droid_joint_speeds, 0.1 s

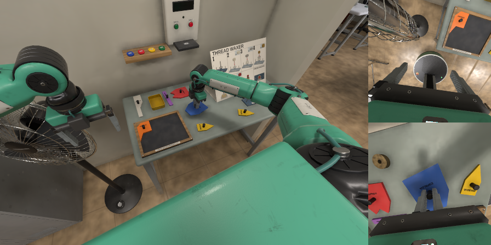R joints 56 49 -64 86 -112 87 -57, 632 -358 54, 1 0 -100, -100 1 -1, 15. L joints 89 34 -77 121 95 -101 87, 453 96 296, 0 0 -100, 0 -100 0, 110. Torso joints 636. Camera 124 -34 660, 55 -27 -79, -44 -90 0

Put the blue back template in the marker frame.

[0.08, -0.04, 0.08, 0.29, 0.01, 0.24, 0.81, 1.00, 0.00, 0.00, 0.00, 0.00, 0.00, 0.00, 0.00, 0.00, 0.000]
